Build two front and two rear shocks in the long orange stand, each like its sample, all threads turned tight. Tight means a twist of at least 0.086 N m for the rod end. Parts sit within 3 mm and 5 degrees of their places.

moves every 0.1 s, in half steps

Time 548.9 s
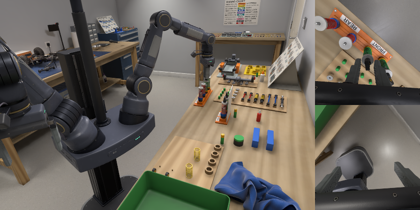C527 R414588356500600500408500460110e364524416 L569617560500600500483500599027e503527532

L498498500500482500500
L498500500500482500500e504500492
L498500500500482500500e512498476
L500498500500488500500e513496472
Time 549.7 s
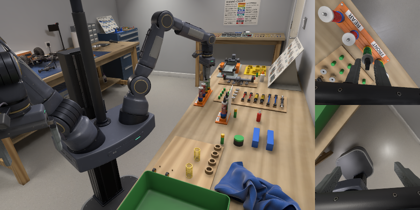C527 R414588356500600500408500460110e364524416 L569617560500600500467500594027e505527528

hold
L498500500
hold
hold
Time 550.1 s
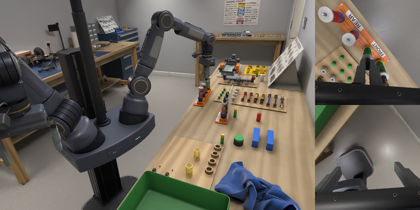C527 R414588356500600500408500460110e364524416 L569617560500600500467500594007e505527528

hold
L498500500500524500500
L498500500500566500500
L498500500500592500500
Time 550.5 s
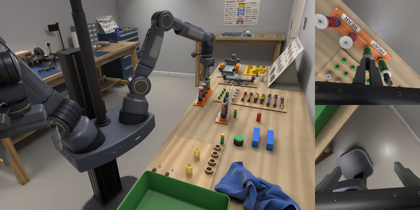C527 R414588356500600500408500460110e364524416 L569617560500600500489500599007e505527528

L498500500500602500500
L498500500498604500500
L498500500498604500500
L498500500500604500500
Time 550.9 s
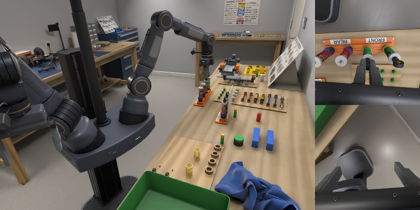C527 R414588356500600500408500460110e364524416 L569617560500600500563500578007e504527529

L498500498500602500500
L498500500500602502500
L498500500498604502500
L498500500498604502500
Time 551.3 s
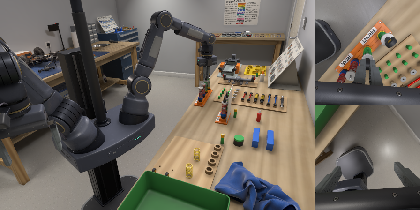C527 R414588356500600500408500460110e364524416 L569617560500600500599500511007e504527530

L498500500500604500500
L498500498500602500500
L498500500500604502500
L498500500500602502500
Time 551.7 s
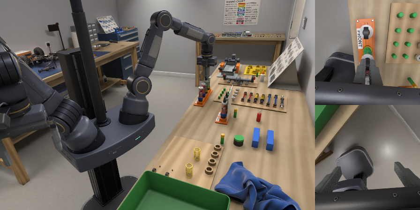C527 R414588356500600500408500460110e364524416 L569617560500600501578500437007e503527530

L498500500500602502500
L496500500500602500500
L496500500500606500500e496502512
L498500500500606502500
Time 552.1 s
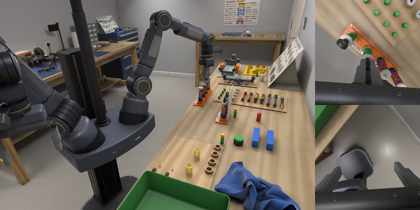C527 R414588356500600500408500460110e364524416 L569617560501600501510500401007e502527532

L498500500500602502500
L498500500500604502500
L498500500500602502500
L498500500500604500500
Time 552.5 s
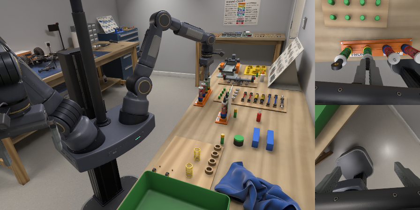C527 R414588356500600500408500460110e364524416 L569617559500600500437500422007e502527533

L496500500500604500500
L498500500500602500500
L498500500500604500500
L498500500500602500500
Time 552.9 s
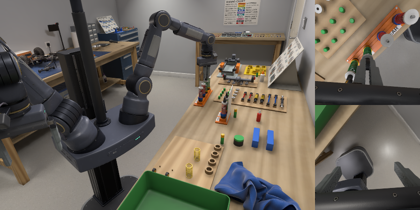C527 R414588356500600500408500460110e364524416 L569617560501600500401500489007e502527534

L498500500500604500500
L498500500500604500500
L498500500500604500500e496504512
L498500500500584500500
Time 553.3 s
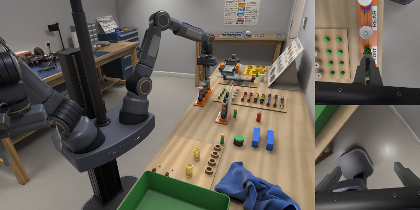C527 R414588356500600500408500460110e364524416 L569617559500600500422500562007e501528535

L498500500500552500500
L500500500500528500500
L500500500500522500500
L498500500500520500500
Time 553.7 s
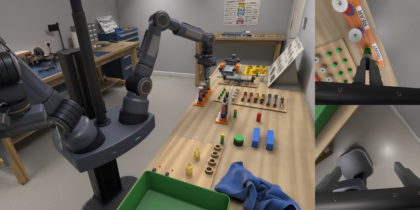C527 R414588356500600500408500460110e364524416 L569617560500600500444500583007e501528536

L498500500500520500500
L498502500500520500500
L498504500500520500500e494508522
L498502500498520500500e485514542
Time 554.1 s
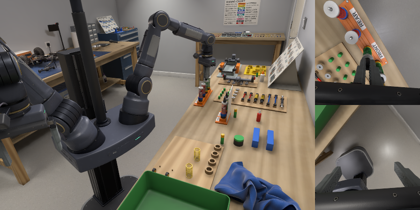C527 R414588356500600500408500460110e364524416 L569617559500600501458499591007e500528538

L498504500498520500500e483518550
L500502500500516500500e485516542
hold
hold
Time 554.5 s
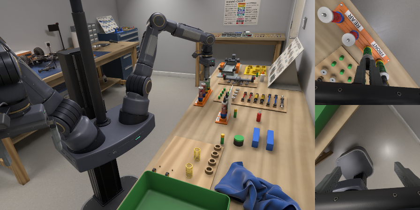C527 R414588356500600500408500460110e364524416 L569617560500600500468500595007e497531545

hold
L498500500500500500520
hold
hold
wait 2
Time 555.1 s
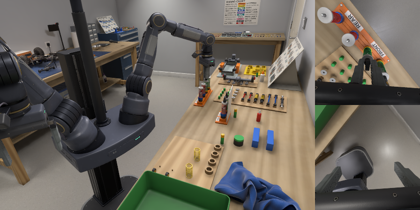C527 R414588356500600500408500460110e364524416 L569617560500600500468500595021e497531545

L500500500
L500500500500478500500
L500498500500434500500
L498496500500402500500
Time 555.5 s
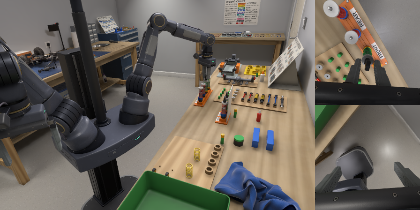C527 R414588356500600500408500460110e364524416 L569617560500600500447500585027e498531544

L498498500500392500500
L498500500500390500500e502498492
L498498500500390500500
L498498500500390500500
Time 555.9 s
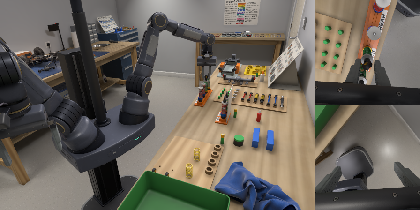C527 R414588356500600500408500460110e364524416 L569617560500600500402500519027e498530542

L500498500500388500500
L498498500500392500500
L498498500500392500500
L498500500500392500500
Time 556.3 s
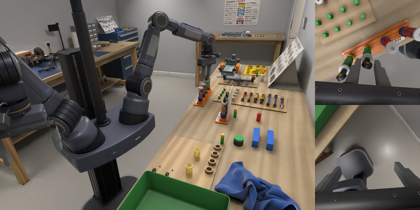C527 R414588356500600500408500460110e364524416 L569617560500600500421500439027e499529539

L500500500500392500500e502500498
L500498500500392500500
L498498502500390500500
L498498500500390500500
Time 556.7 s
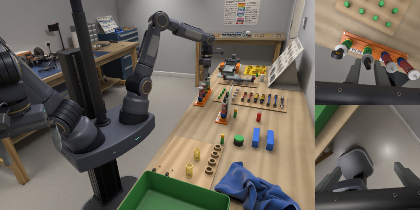C527 R414588356500600500408500460110e364524416 L569617560500600500492500400027e500528538

L498498498500390500500
L498498500500388500500
L498498500498390500500
L500498500498392500500
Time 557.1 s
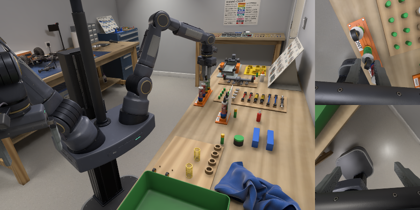C527 R414588356500600500408500460110e364524416 L569617560500600500569500427027e501528536

L500500500500390500500e502500500
L498500500500390500500
L498500500500392500500
L498498500500390500500
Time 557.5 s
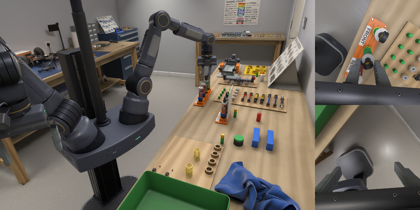C527 R414588356500600500408500460110e364524416 L569617560500600500600500502027e501528535

L498498500500390500500
L498498500500392500500
L498498500500390500500
L500498500500392500500
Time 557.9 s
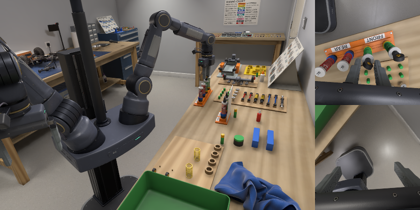C527 R414588356500600500408500460110e364524416 L569617560500600500565500576027e502527533

L500498500500390500500e500500502
L498498500500408500500
L496500502500446500500
L498500500500472500500
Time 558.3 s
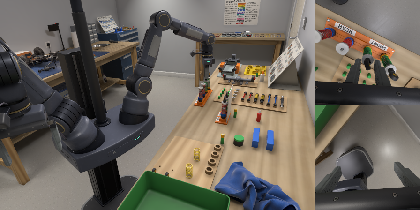C527 R414588356500600500408500460110e364524416 L569617560500600500506500600027e502527533

L500498500500482500500
L500498500500482500500
L498498500500482500500
L498500500500482500500
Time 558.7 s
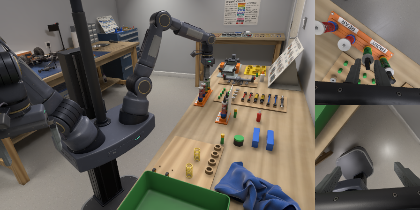C527 R414588356500600500408500460110e364524416 L569617560500600500492500600027e502527533

L498498500500484500500
L498498500500484500500
L498498500500482500500
L498500500500482500500
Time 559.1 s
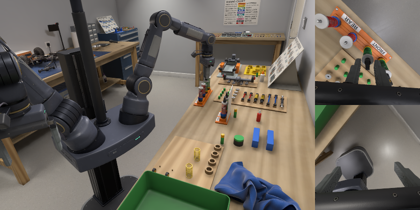C527 R414588356500600500408500460110e364524416 L569617560500600500478500598027e502527532

L498502500500484500500e508498484
L498500500500484500500e515496468
L500496498500490500500
hold
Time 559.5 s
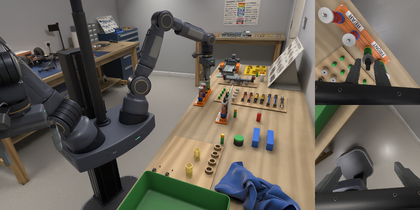C527 R414588356500600500408500460110e364524416 L569617559500600500468500595027e505527528

hold
L498500502500500500473
hold
hold
hold
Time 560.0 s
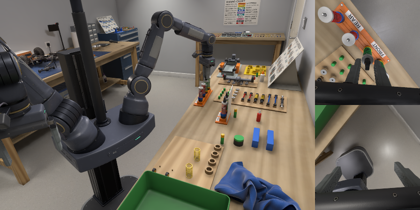C527 R414588356500600500408500460110e364524416 L569617560500600500468500595027e505527529

L498498500
hold
hold
hold
L498498500500504500500
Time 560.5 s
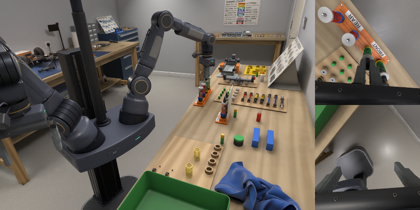C527 R414588356500600500408500460110e364524416 L569617560500600500468500595007e505527528

L498498500500540500500
L498498500500580498500
L498498500500600498500
L500498500500604500500
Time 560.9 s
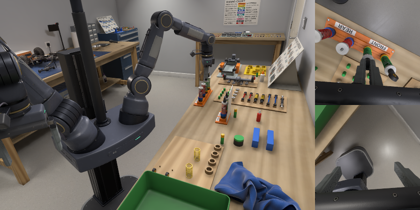C527 R414588356500600500408500460110e364524416 L569617560500600500517500598007e504527529

L500498500500604500500
L500498500498604500500
L498498500498604500500
L498498498500606498500
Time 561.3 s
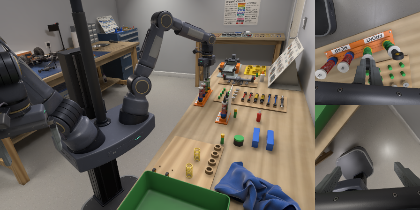C527 R414588356500600500408500460110e364524416 L569617560500600500582500557007e504527530

L498498498500604498500
L498498498498604500500
L498498500498604502500
L498498500498602500500
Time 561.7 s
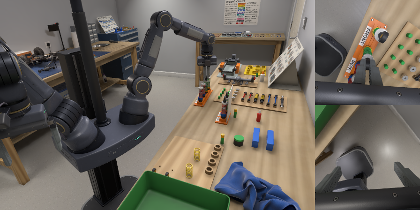C527 R414588356500600500408500460110e364524416 L569617560500600500598500482007e503527530

L498498498500568500500
L498498498500526500500
hold
hold
